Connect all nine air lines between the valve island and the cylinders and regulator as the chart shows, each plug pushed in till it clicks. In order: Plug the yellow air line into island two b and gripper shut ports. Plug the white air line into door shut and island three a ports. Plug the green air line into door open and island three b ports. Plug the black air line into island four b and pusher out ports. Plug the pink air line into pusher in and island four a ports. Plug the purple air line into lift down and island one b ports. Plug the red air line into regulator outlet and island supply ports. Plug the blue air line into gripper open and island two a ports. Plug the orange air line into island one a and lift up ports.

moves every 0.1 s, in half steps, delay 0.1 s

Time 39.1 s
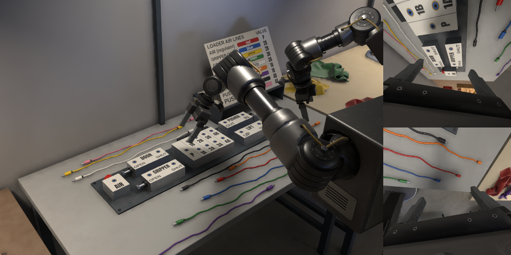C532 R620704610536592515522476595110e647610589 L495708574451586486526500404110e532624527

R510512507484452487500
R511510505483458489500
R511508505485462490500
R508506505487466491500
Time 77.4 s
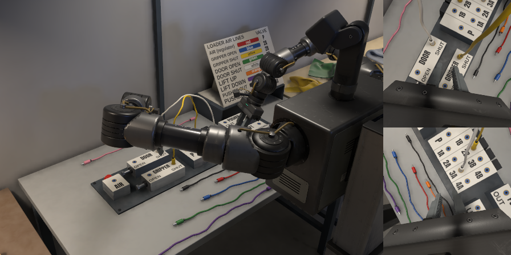C532 R551721597464593489463497593026e626629629 L471722561518592536579508439026e455638477

R569496459518496462500 L529506426470510528500
R569498459518496462500 L528512428470510528500
R571500460518496462500 L530516429471510526500e517468540
R571502460516494460500 L528518428471510526500
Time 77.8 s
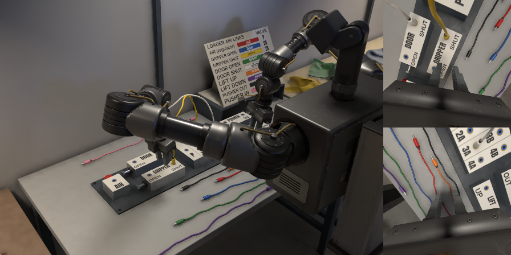C532 R565720589489599500459495591026e614620622 L477723546501599516573510432026e457631482

R570506462516496460500 L528520428471510526500
R572508463518496462500e415480444 L527522429470510528500
R573510464518496462500e412488438 L527524429470510528500
R572512466518494462500 L524524430471510529500e539488583
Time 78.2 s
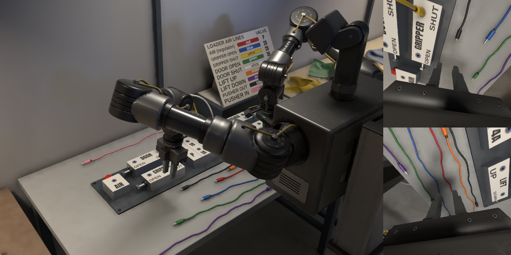C532 R581721581518597514454495589026e598615612 L483728530481598495566509425026e462628493

R573518469516494460500 L525524428471510529500e552488596
R573522471516496460500 L524522427471510529500e564490604
R572526478518496462500 L524520427471508526500e573500607
R570532484517496463500 L521518428471508526500e578522603
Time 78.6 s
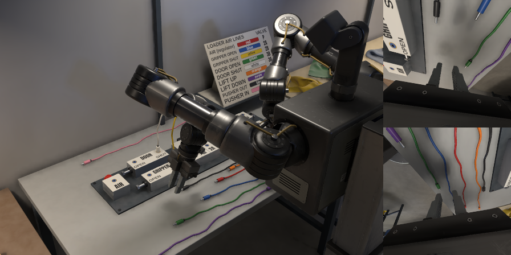C532 R596726576542587527450497587026e582621600 L487733515461590478559506419026e474627513

R564536489516496465500 L520516429473510527500e585532603
R554538494515496467500 L516512434475508524500e583534589
R543532500513496473500 L513506447480506520500e571534570
R531526501509498482500 L510504463486504515500e550528547
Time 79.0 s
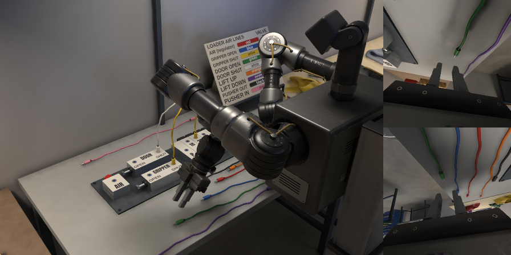C532 R606733575557575535448500585026e571635591 L490735504448579468554502416026e489633531

R518516502505498489500 L505502477490504508500e536518528
L502500489e517500514
Le507500504
hold
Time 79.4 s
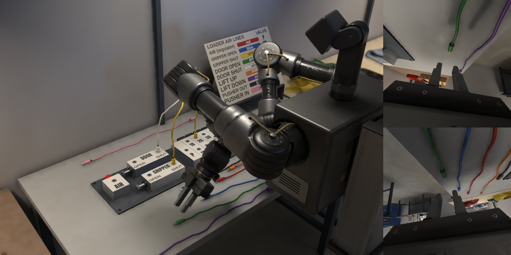C532 R608735575560571537447500585026e569639589 L491735501444576466553500415026e494635535

hold
R500508500500500500495 L500508500500498500495
R500518500 L501516498
R502530501 L501528498
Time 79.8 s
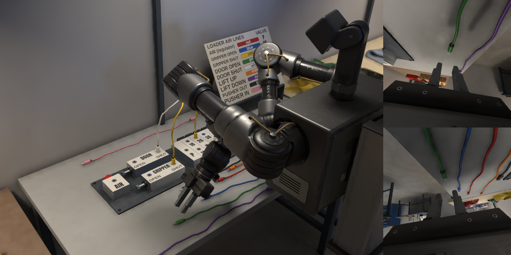C532 R608736575560571537447500585021e569641589 L491737500445576465553500415021e494637535

R502538501500498500500 L501538498
R502546501 L503546499500498500500
R500550500 L502548501e494554498
R500544500 L500542500e492550495
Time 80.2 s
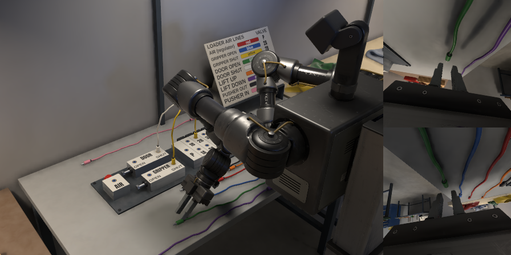C532 R608745576560571538446500584021e568650589 L491745500445576465554500416021e493646535

R500534500 L501534498e493544493
R500522500 L501524498
R500512500 L500514500
R501508498
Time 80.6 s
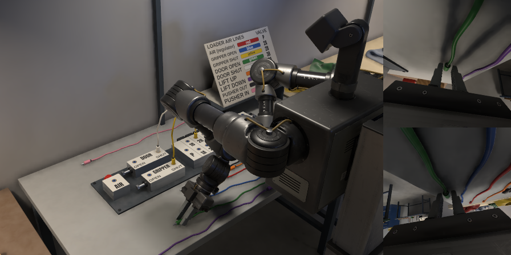C532 R608750576560571538446500584021e568654588 L491750500445575464554500416021e492652534

hold
hold
R500504500500500500479 L502504501500500500479
hold
hold
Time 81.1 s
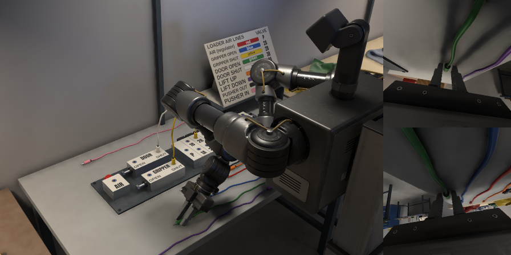C532 R608750576560570538446500584021e568655587 L491750500444575464554500416021e493653535

hold
hold
hold
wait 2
R500492500499500502500 L501492503
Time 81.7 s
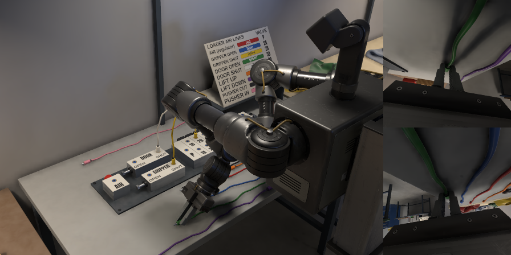C532 R608750575560570538446500584012e568655587 L491750500444575464554500416012e493653535

R496478499 L502478504
R489458502498500506500 L506456502503498495500
R483448504496502509500 L512438500508498491500e491418492
R474446511492502516500 L512428500513498487500
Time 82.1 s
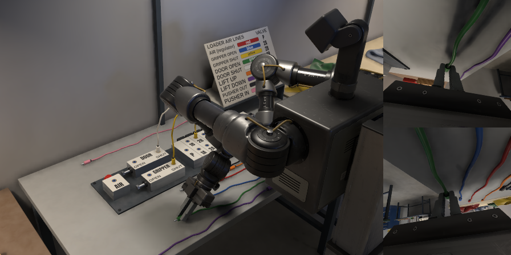C532 R606743576557573537446499584012e569646590 L492743501447578466555501416012e491643534

R465452520487504523500 L508428503516496482500
R453464532486504529500 L495436508519494474500
R446476539484504535500 L480448513524494470500
R440484544483504537500 L465460520526494467500
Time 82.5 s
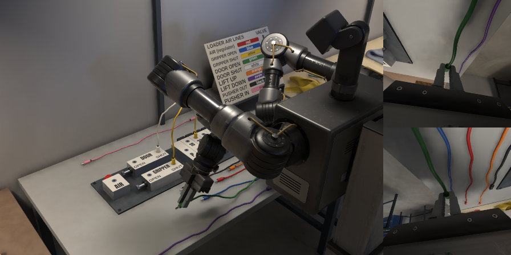C532 R597736581543586528449498586012e580632601 L492730502461589476557503418012e479623518

R439484546483506537500 L454468530528494468500e393458313
R435486548483506537500 L448476540528494468500e402500303
R432486549482504538500 L444482545527494470500e424528317
R432486549482504538500e595480555 L441486550527494470500e445546338
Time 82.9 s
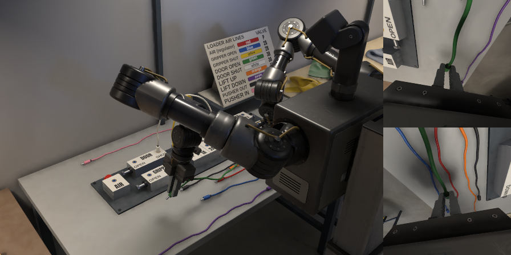C532 R584733591520597515453496588012e598624615 L482724510483598493562505422012e460620480

R431482551483504537500 L440488552527496470500e465548370
R428480551483506537500 L440490556527496470500
R427480550482506538500 L440492559527494470500
R427482550482506538500 L441494562527494470500
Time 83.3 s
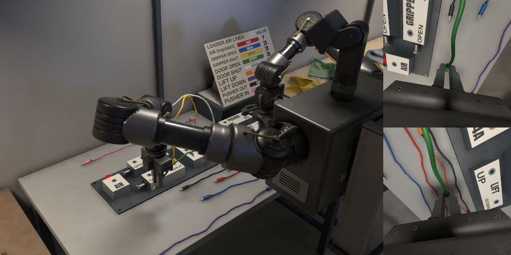C532 R567728602492600501458495591012e616623624 L468722522507599513567505426012e455628459

R426480552482504538500 L441496564527494470500
R424480551483504537500 L442498567527494470500
R422480550483504537500 L443498570527494470500
R420484546483506537500e538534515 L444500571529496471500
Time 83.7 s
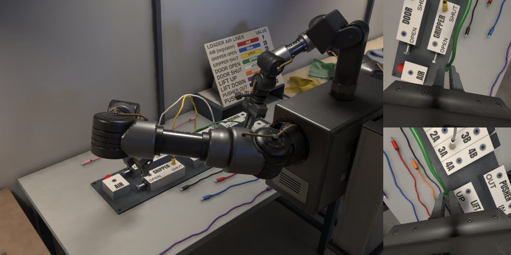C532 R554725611470595491461496592012e628629629 L457721534524592529570504429012e453635456

R416486545482506538500 L445504574529494471500
R414492540482506538500 L448508576527494470500
R414498533482504538500 L452510578527494470500
R423506524484504535500 L459512574523494472500
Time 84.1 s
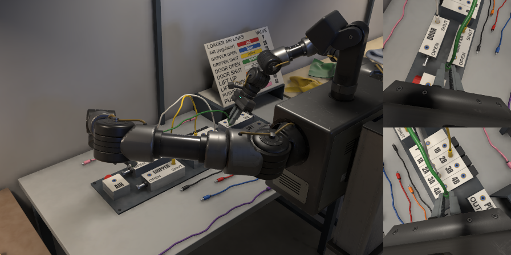C532 R537722619447583482465498594012e631639631 L446722549541578547573502432012e453644465

R432510513486504529500 L469512563521494475500
R451510502489504521500 L479508546516496482500
R469508496493502515500 L488506530510498488500
R484504495 L495502516
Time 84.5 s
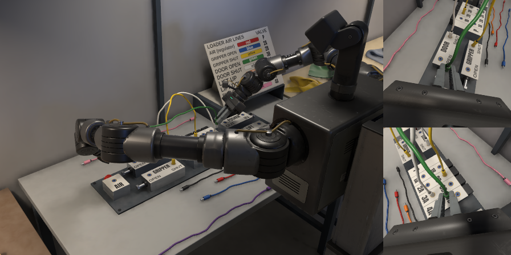C532 R526724621433571478468500595012e630648631 L441724559550566557575500434012e454652475

hold
hold
hold
hold
hold
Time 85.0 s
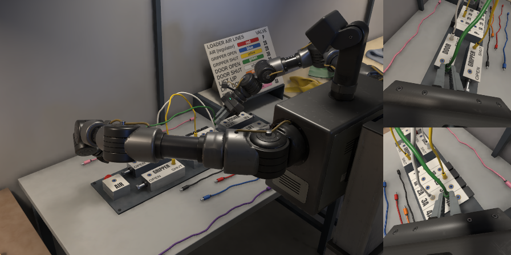C532 R525724621433571477468500595012e630649631 L441724560550566557575500434012e454653476

R496502499 L504502505
R487504498 L507506512
R478508497 L510510521
R468512498 L512514529
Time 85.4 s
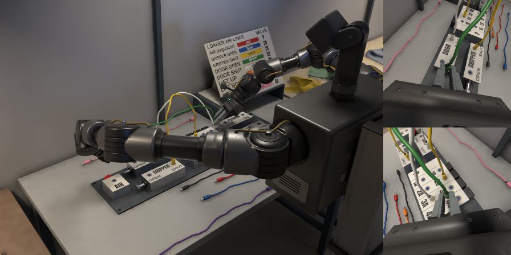C532 R523725621433571477468500595012e627650631 L442725562550566557575500434012e455654478

R462516499 L516516534
R461520498 L518520535
R468522498 L514522530
R478522497 L510522521
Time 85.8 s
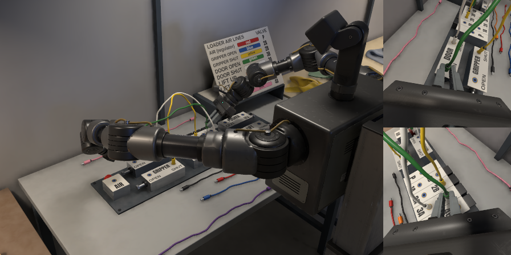C532 R516729620433571477468500595012e620653629 L445729569550566557575500434012e457657484

R488522500 L507520512502498501500
R496522499 L504522505
R498518499 L502520501
R500516500 L500516500
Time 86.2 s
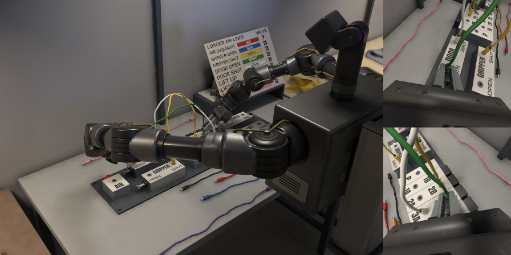C532 R514733620433571477468500595012e617656628 L445733570549565558576501435012e458660486

R503516499 L500514500
R503514499 L500512500
hold
hold
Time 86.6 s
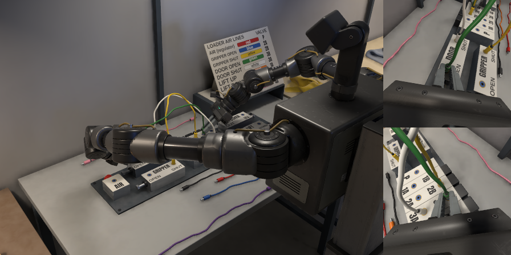C532 R514734620432570478468499595012e617657627 L445734570549565558576501435012e458661486

hold
R503516499 L500516500
R503524499 L500524500
R501530498 L500530500
R500534500 L500532500
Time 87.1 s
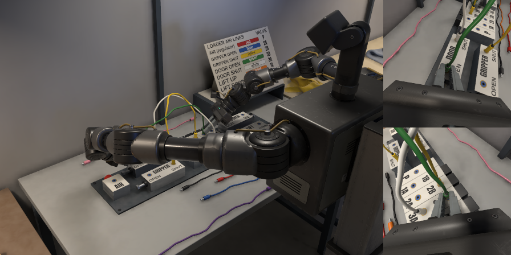C532 R514736620432570478468499595012e617659627 L445736570549565558576502435012e458663487

R500528500 L500530500
hold
R502520501499500494500 L500520500
R502510501 L500512500
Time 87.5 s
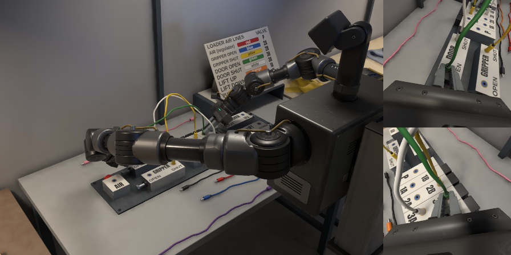C532 R514736620431569478468499595012e617659627 L445736570549564559576502435012e459663487

R503502499 L500504500
R503498499 L500498500
R503500499 L500500500
R503504499 L500502500
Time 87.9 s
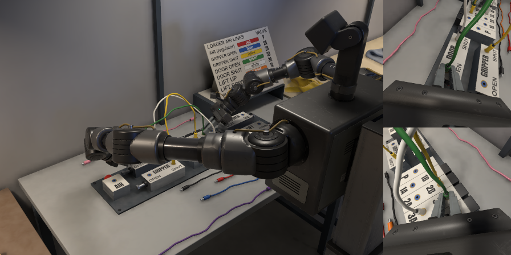C532 R514736620433570477468500595012e617658627 L445736570549565557576500435012e458662486

L501504498
hold
hold
L500500500500500500500
hold
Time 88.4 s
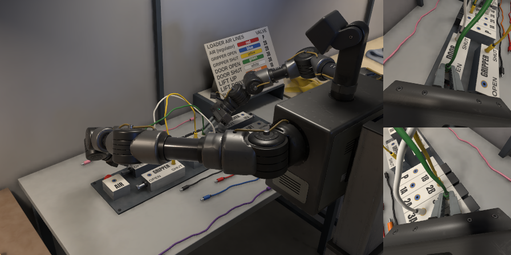C532 R514736620432570477468500595012e617659627 L445736570549565558576501435012e458662486

hold
hold
hold
hold
hold
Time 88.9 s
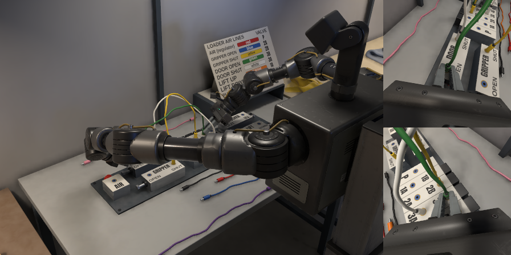C532 R514736620432570477468500595012e617659627 L445736570549565558576501435012e458662486

hold
R503504499499500497514 L500500500500500500515
L500500500500500500514
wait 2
R502498501 L498498499
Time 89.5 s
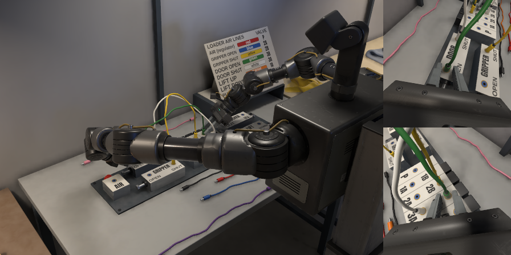C532 R514736620433571477468500595026e617659627 L445736570549565558576501435026e458662486

R508490503 L495492492
R518480505 L489486483497502501500
R531470508502498497500 L486478470496502502500
R543464511504498493500 L490472457493502507500
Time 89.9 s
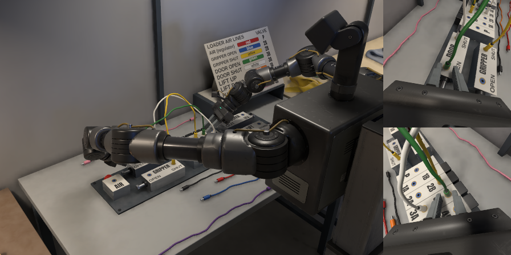C532 R517733621434571477468500595026e620656629 L443734567549566557575500434026e457659485

R554462512509498487500 L498472444487502513500
R562464507511496479500 L510474440484502518500
R564470504514494471500 L528484439479502522500
R567478503516494468500 L542494444475504527500
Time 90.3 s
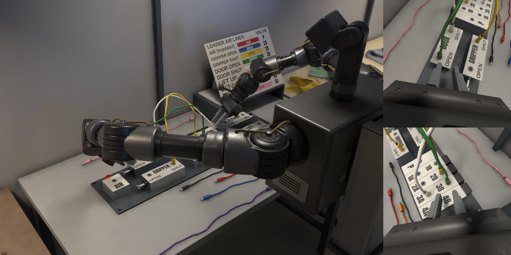C532 R529726623444581482465497594026e625644630 L445729556541577548575502433026e454649473

R570486503517492466500 L549500453473504527500
R575488501517492466500 L552502460471504529500
R580488502517492466500 L554504468471504529500
R583488501518494464500 L555504474471504529500
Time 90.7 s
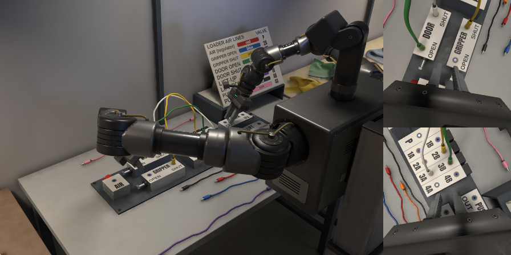C532 R546723624467594491459494591026e625632629 L457729547523593529572504431026e454640469

R584490502518494464500 L555506478473504527500
R586492503518494464500e485448483 L552506482473504527500
R586494503517492466500 L552506486473502527500
R588496505517492466500e489472488 L551504491473502527500
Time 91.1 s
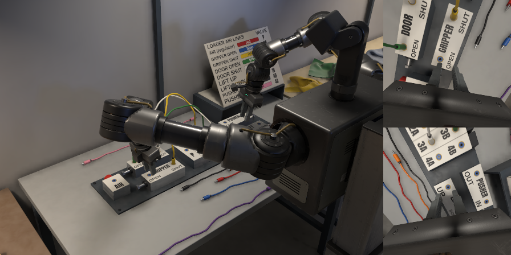C532 R561721624487599502454493589026e624622626 L466730543507599513570504429026e456634480

R590500504518494464500e490490493 L550504492471504529500
R588504505518494464500 L549504494471504529500
R585510505518494464500 L548504496471504529500
R579516506518494464500 L546504499473504527500
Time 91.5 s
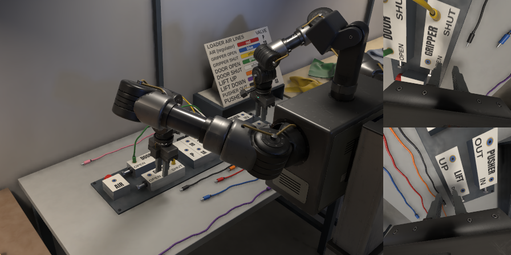C532 R579722626510598514449493586026e621619625 L476731542487599494567504426026e464630500

R574522507517494466500 L547502502473502527500
R568526509517492466500e444506480 L547500504473502530500e592490619
R562530512518492464500 L546500506473504530500e606488616
R553528513518494464500 L545502508473504527500e617492610
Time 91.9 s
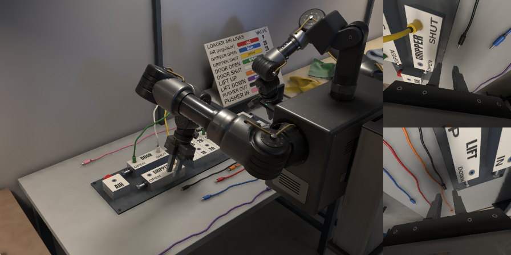C532 R594728628534589529442495582026e611621621 L487732543465590474565503424026e481629523

R546530513517494466500 L542506506473502527500e619510599
R539528513518494469500 L536508507474502529500e624518588
R530526512516494472500 L532512506476504525500e616522571
R524520511514496475500e444540473 L524512506480504520500
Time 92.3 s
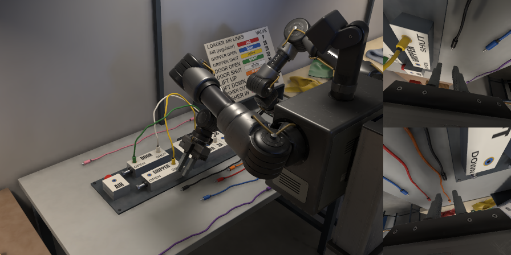C532 R601733631550576540439499579026e599630617 L494734545449576460563501422026e506632541

R516512508509496482500e458526477 L517508504486502515500
R508508505508498488500e470516483 L509506501492500509500
L504506501
R500502500501500498500 L503502499499500502500
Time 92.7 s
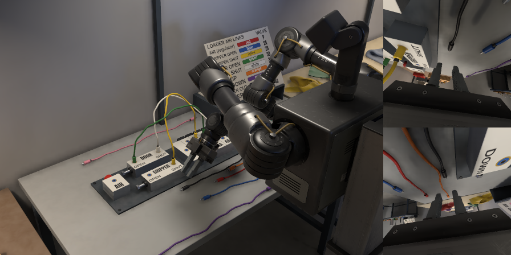C532 R603735632555571544438500578026e593634613 L495735545445571456562500422026e514636546

L501500498
hold
R500500500500500500495 L500500500500500500495
R500506500 L498506499
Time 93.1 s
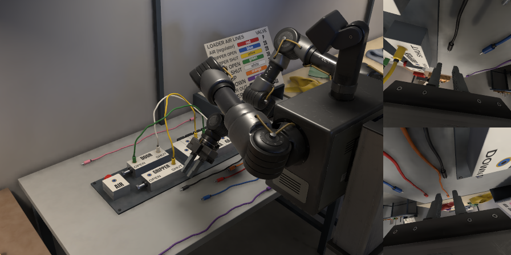C532 R603735632555571544438500578026e593634613 L496735545445571456562500422026e515637546

R500516500 L498516499
R500530500500498500500 L498532499
R499544502 L498544499500498500500
R498548503e496546502 L497548498
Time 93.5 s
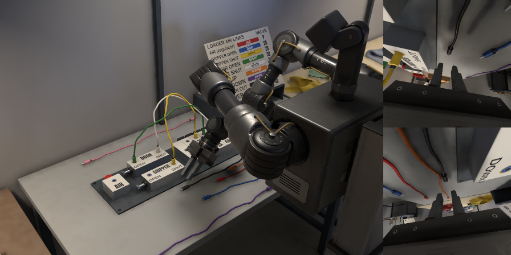C532 R603742632555571544437500578021e592639613 L495742545445571455563500422021e515642546

R496542507e501542506 L497542501
R493530507e501532503 L500532500
R493522507e499522502 L503522499
R494516506e498518499 L500516500
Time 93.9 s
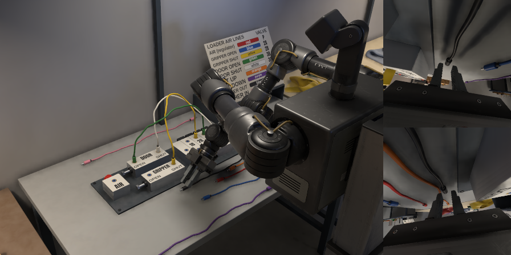C532 R602747634555571544437500578021e591646614 L495748545445571455563500422021e516648547

R497514505e499514502 L500514500
R498514503e499516502 L500514500
R499512502 L500512500
hold
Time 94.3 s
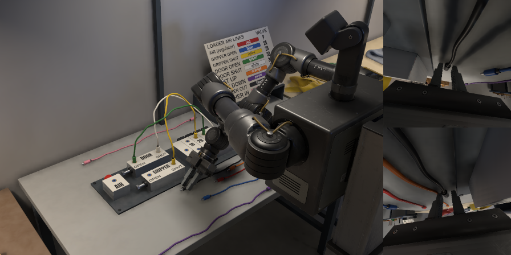C532 R601749634556570545437500578022e591649614 L495750545445571456563500422021e516650547

R500512500
R499512502499498502479 L499504502498500499479
hold
hold
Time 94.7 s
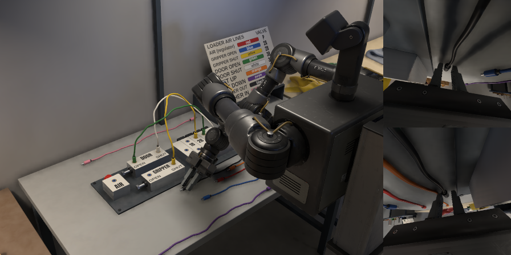C532 R602749634556570545437501577016e591649613 L495750545445571455563500422019e516651547

R499512502
hold
hold
R498502503500500500500
